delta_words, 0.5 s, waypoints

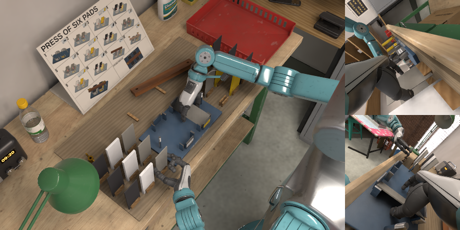R 61 1164 785, 5 99 -9, -64 -4 -77, 42, tips 15 7 124, 15 84 126, 6 44 74. L -35 1122 561, -76 16 63, -63 0 -77, 33, tips 15 -14 124, 15 -80 125, 6 -44 67. Base. Camera 2107, 0 83 55, 100 0 0

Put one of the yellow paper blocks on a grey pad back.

R right 39 up 80 tipaway 7 ccw 1 tipleft 5 close 3t500503500i500500500m500500500 L right 8 up 41 away 7 tipnear 6 tipright 8 close 15t500495499i501505499m500500500 B500500500
